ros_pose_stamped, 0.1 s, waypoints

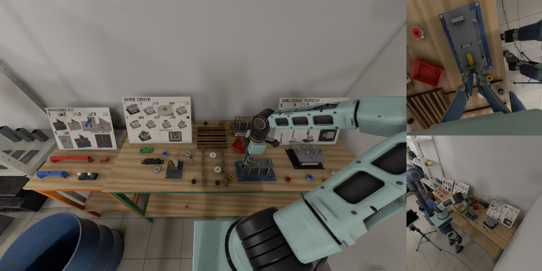R 394 -88 110, 0 1 -100, -100 0 0, 9. Base. Camera -1 136 731, 67 1 -74, 1 -100 0
pose: {position: {x: 0.3936, y: -0.0879, z: 0.1096}, orientation: {x: -0.708, y: 0.706, z: 0.002, w: 0.002}}
gripper: {position: 0.0088}
base: {forward: 0.0000, left: 0.0000, turn_left: 0.000}

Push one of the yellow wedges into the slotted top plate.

pose: {position: {x: 0.3936, y: -0.0879, z: 0.1096}, orientation: {x: -0.708, y: 0.706, z: 0.001, w: 0.002}}
gripper: {position: 0.0249}
base: {forward: 0.0000, left: -0.0009, turn_left: 0.000}
